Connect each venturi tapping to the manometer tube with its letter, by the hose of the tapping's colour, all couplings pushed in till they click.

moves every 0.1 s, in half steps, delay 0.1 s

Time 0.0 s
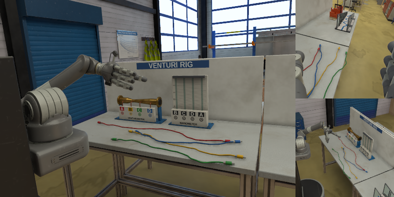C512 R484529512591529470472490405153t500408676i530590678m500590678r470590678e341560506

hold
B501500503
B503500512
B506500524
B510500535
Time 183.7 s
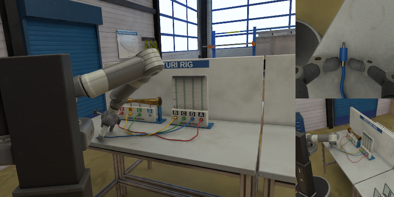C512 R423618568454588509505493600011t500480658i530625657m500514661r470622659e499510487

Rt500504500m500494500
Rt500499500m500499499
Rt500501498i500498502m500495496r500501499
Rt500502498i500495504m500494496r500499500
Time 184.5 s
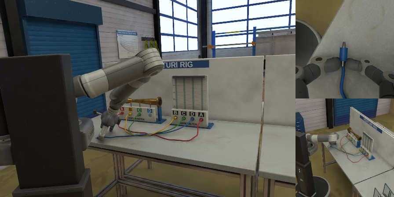C512 R423618568454588509505492600007t500481658i530618663m500511660r470621660e499510487

R501492498t500506497i500496503m500490495r500498502
R504474501497502501500
R508458506499506502500t500507496i500497502m500488493r500497502
R514458507499516502500t500508496i500496502r500497502
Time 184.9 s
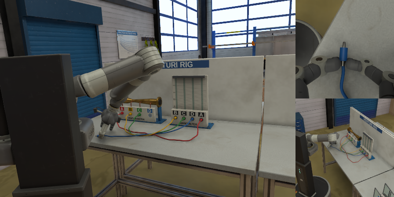C512 R424613568454588509507493599007t500481658i530614665m500511661r470619662e498507485

R520464509497528501500i500493504m500487493r500496503
R523470513499534502500t500509495i500492505m500486492r500492506
R526474515499538502500
R531478518499538502500t500510495i500495503m500485491r500493505e480456479
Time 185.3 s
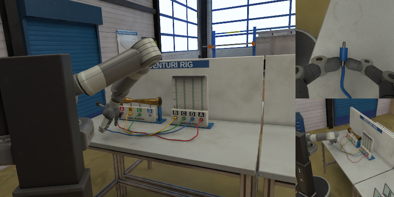C512 R429606571457588520532495595007t500481658i530606670m500511661r470612668e496498479

R534480521499536502500t500510494i500496503m500484490r500497502e480456484
R538482523499536502500t500511494i500498501
R542486524500538500500m500483490
R544488525500538500500t500512493i500501499m500482489
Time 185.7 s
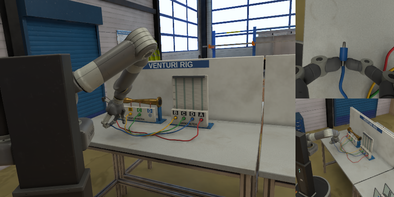C512 R437602577463588530557496582007t500481658i530603672m500511661r470609670e491489476

R544490527500536500500i500502499m500481488
R548492530500536500500
R549494531499538502500
R548494532499538502500t500513492i500499500m500479487
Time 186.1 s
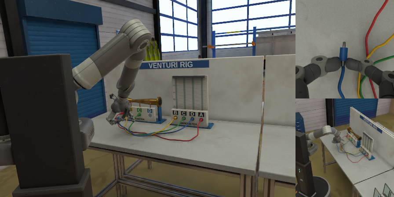C512 R448600583472588539578497562007t500481658i530605671m500511661r470609670e486482478

R550496534500538500500e464460531
R550498534500536500500t500514492i500498501m500478486r500499500e461460536
R550500534500536500500t500515491m500478485e460464541
R551502535498538499500i500498501m500477484r500498501e460468545
